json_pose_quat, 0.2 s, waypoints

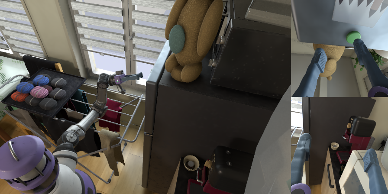R 381 -296 1486, 62 78 -8, 79 -62 -2, 100. L 460 457 1542, 93 -20 29, 33 81 -48, 54. Camera 411 -286 2152, 9 69 -72, 100 -9 3
{"right": {"position": [0.381, -0.296, 1.486], "rotation": [0.303, -0.666, -0.314, -0.605], "gripper": 0.100}, "left": {"position": [0.460, 0.457, 1.542], "rotation": [0.749, -0.092, 0.588, -0.292], "gripper": 0.054}}

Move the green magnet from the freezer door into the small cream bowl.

{"left": {"position": [0.486, 0.484, 1.543], "rotation": [0.757, -0.094, 0.574, -0.298]}}
